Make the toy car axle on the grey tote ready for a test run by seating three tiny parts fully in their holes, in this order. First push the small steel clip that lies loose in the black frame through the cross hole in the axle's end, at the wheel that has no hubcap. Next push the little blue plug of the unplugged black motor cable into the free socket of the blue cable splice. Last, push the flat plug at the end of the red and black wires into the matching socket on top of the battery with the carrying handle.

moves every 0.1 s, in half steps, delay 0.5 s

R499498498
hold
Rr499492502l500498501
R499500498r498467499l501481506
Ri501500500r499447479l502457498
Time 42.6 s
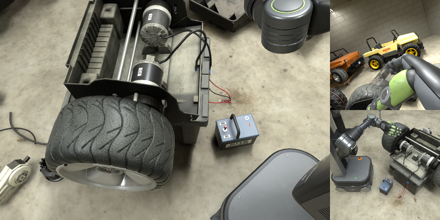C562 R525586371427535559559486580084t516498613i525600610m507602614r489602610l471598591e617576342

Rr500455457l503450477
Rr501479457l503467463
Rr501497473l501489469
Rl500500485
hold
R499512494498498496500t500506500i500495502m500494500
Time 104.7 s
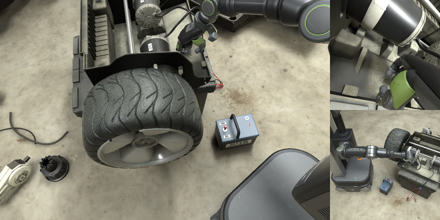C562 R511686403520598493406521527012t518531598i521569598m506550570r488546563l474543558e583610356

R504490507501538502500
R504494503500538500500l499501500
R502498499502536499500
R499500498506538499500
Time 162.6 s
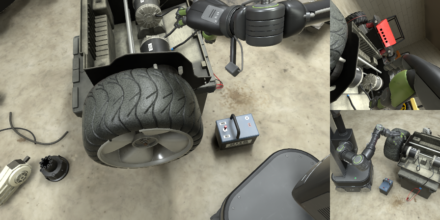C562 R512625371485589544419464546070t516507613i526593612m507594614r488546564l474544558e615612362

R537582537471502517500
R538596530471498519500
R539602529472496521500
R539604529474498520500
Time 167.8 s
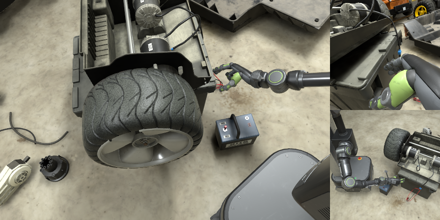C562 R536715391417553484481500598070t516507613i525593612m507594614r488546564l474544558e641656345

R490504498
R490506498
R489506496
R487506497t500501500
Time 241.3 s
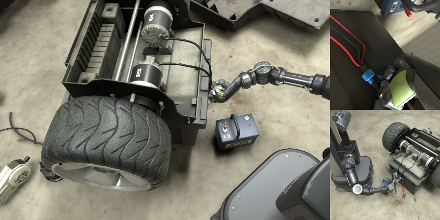C562 R525721385405495530471535411000t519539597i523559596m506550562r488548555l474546551e634686351

hold
hold
hold
hold
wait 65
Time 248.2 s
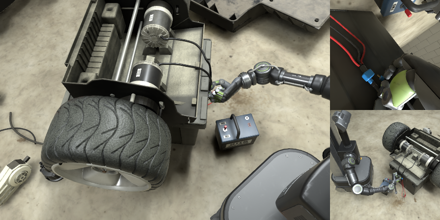C562 R525721385405495530471535411000t519539597i523559596m506550562r488548555l474546551e634686351

hold
hold
hold
hold
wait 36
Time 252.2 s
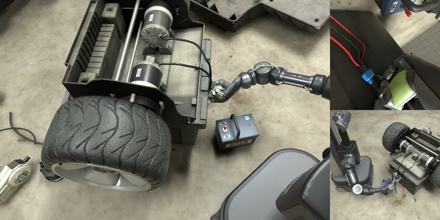C562 R525721385405495530471535411000t519539597i523559596m506550562r488548555l474546551e634686351

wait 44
R507496496499506498500
R516492492497514495500
R519490488494522492500
R519490488492528488500
R513490491491532487500
R510490493491532487500
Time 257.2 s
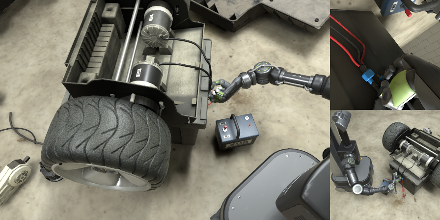C562 R525721385405496530470535411000t519539597i523559596m506550562r488548555l474546551e635685351

R508492494491532487500
R509494495491532487500
R507494496495528489500
R504494496495522491500
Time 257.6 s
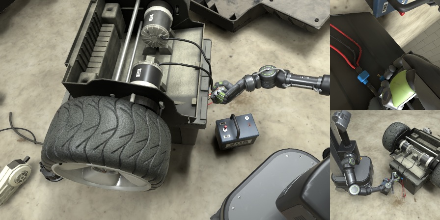C562 R529720383411503545458533415000t519539597i523559596m506550562r488548555l474546551e643679349

R504494496495520491500
R505494497496520496500
R506494499500522500500e500480504
R504500498503518505500
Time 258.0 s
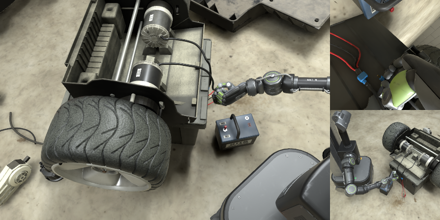C562 R531719383424514563444533424000t519539597i523559596m506550562r488548555l474546551e647672349

R502496499509510513500e505514493
R502502499512504519500
R499500498516502523500
R499500498518504527500
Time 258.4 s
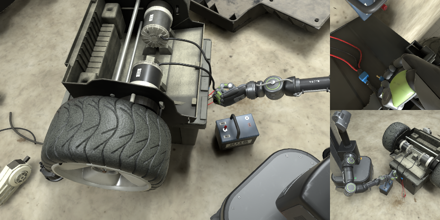C562 R532718383434519573434533432000t519539597i523559596m506550562r488548555l474546551e647667350

R498498496517502525500
R501500497515502521500
R499500498509502513500t501506497i500494497
Rt500504498i499496498
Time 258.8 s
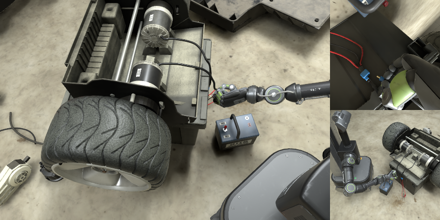C562 R533718383438508578427530439000t519539597i523559596m506550562r488548555l474546551e648671349

R499498498501500502500i500497498r500500501l500500501
Rt501503498m500500501
hold
R500500500r500499501
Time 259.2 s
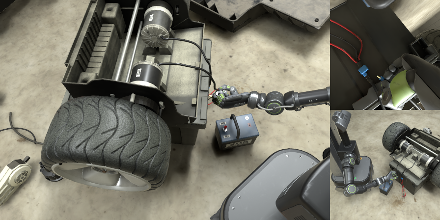C562 R533717383440492579422525443000t519540597i523559596m506550562r488548555l474546551e647674348

hold
Re495490507
Re491482513
Re491480513
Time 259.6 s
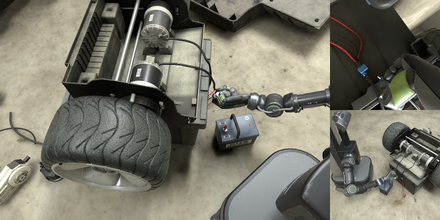C562 R533717382440488579421523444000t518539597i522560596m506550562r488548556l474546551e646675348

Re490484512
Re490482512
Re490482512
Re490482512
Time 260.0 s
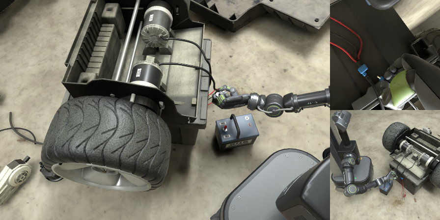C562 R533717382440488579421523444000t519539597i522559596m506550562r488547556l474546552e646673349

Re489486510
Re488484511
Re486482512
Re482480513
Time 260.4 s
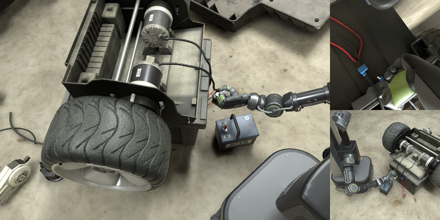C562 R533717382440488579421523444000t519539597i522559596m506550562r488547556l474546552e644670352

Re484478513
Re484476513
Re476476514
Re472472516
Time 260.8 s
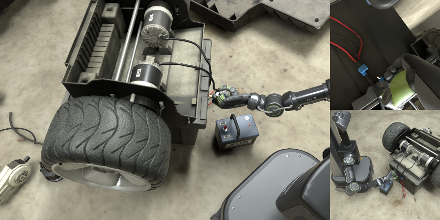C562 R533717382440488579421523444000t519539597i522559596m506550562r488547556l474546552e641666354

Re469466518
hold
hold
hold
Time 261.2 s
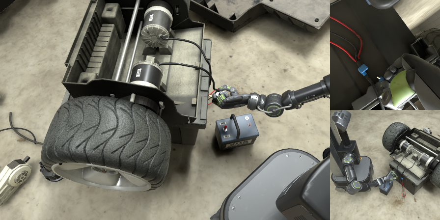C562 R533717382440488579421523444000t519539597i522559596m506550562r488547557l474546552e638662357

R499500498
hold
hold
hold
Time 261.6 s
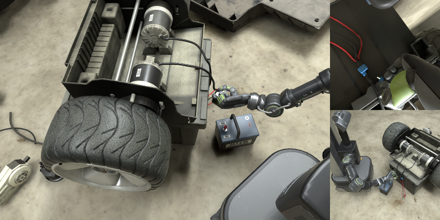C562 R533717383440488579421523444000t519539597i522559596m506550562r488547557l474546552e634657359

R500500500503496501500
R498502501505492502500
R496504500507486501500
R494504501510484502500
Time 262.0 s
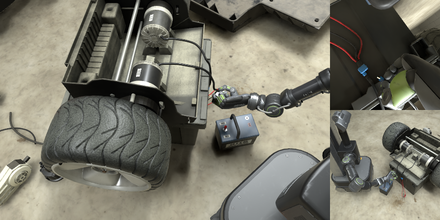C562 R533717382440488579421523444000t519539597i522559596m506550562r488547557l474546552e634657359

R492504502510482502500
R492504502508482503500
R492504502508482503500
R494504501511482504500
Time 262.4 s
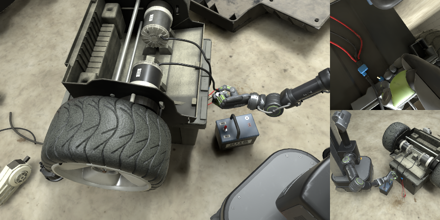C562 R533718383438486577423524442000t519539597i522559596m506550562r488547557l474546552e633657359

R492504502511482504500
R492504502510482502500
R493504504510482502500
R493504504508482503500
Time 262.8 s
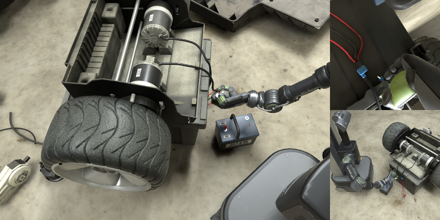C562 R531719383429481568430527434000t519539597i522559596m506550562r488547557l474546552e629657361

R490504503508484503500
R489504501508488503500
R489502501
R489500501
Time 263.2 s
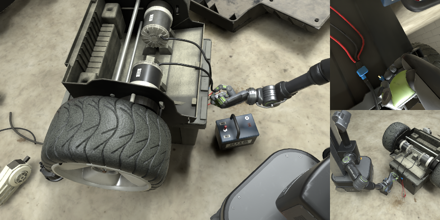C562 R529719383421475557438530428000t519539597i522559596m506550562r488547557l474546552e624657362

R491498500
R496498500
hold
hold
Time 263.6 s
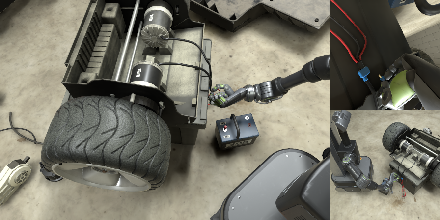C562 R527720383417471547445533423000t519539597i522559596m506550562r488547557l474546552e619659363

R500496496494494496500
R500496491487490496500
R501494488481484494500
R502494486479482493500
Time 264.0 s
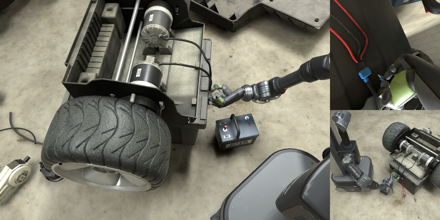C562 R526720383417471547445533423000t519539597i522559596m506550562r488547557l474546552e619659363

R500492487476480492500
R499494485475480490500
R499492485475480490500
R502494486478482491500
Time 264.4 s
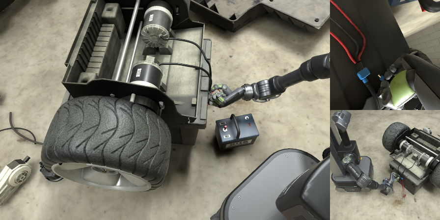C562 R526720382415474545448531420000t519539597i522559596m506550562r488547557l474546552e618658363

R500494487480484492500
R499496489484486495500
R499496494489492496500
hold
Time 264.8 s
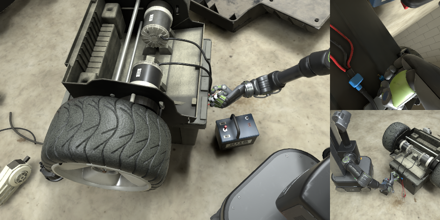C562 R526719379408485537461520410000t519539597i522559596m506550562r488547557l474546552e616655363

hold
hold
Rt500502499i500498499m500500501r500500501l500500501
Rt500497500i499504501m500499504r500499502l501499503
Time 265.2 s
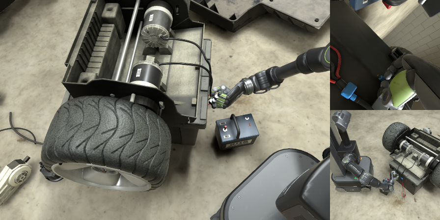C562 R526719376404496527473507404000t519539597i522559596m506550562r488547557l474546552e613653363

Rt499491502i498511502m500499506r500499505l500499503
Rt499489501i498513501m500499506r500500504l500499505
Ri499510501m500500504r500500503
Rm500501503r500500503
hold
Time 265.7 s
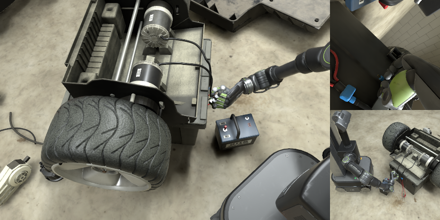C562 R526719376404496526473506404000t519538597i522560596m506550564r488547557l474545553e613653363

hold
hold
hold
R513500495
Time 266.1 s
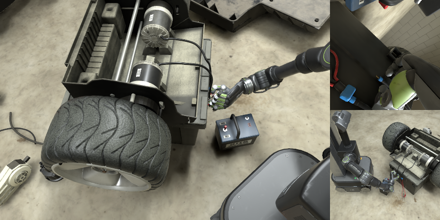C562 R526719376404496526473506404017t518528598i520573598m506549570r488546562l474544557e613653363

R529500495
R538506503499500494500
R539512519497502486500
R534522537495504476500
R529524548495504471500
R520522544494504474500
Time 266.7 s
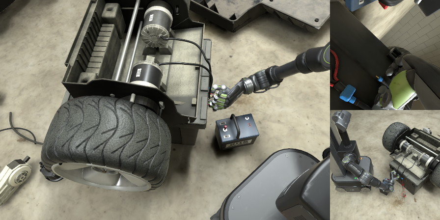C562 R528719376404496526473506404018t518528598i520573598m506550571r488546564l474544557e615652363

R514516536495504480500
R507508519
R504504507500500496500
R500500500
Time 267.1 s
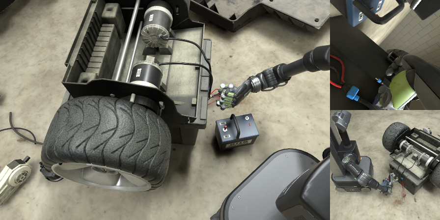C562 R535723381404508528472507404018t518528598i520573598m506550571r488546564l474544557e616650363

hold
hold
hold
hold
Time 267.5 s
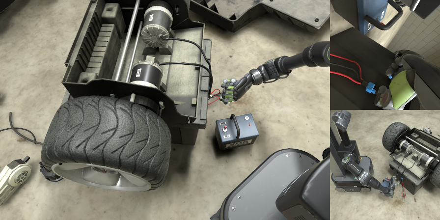C562 R537726387406520529472507404018t518528598i520573598m506550571r488546564l474544557e614650363

Rt500498503i499503504
Rt499491510i497511510
Rt499480514i497521511
Rt499476512i498522506
Rt499479506
hold
Ri500502500
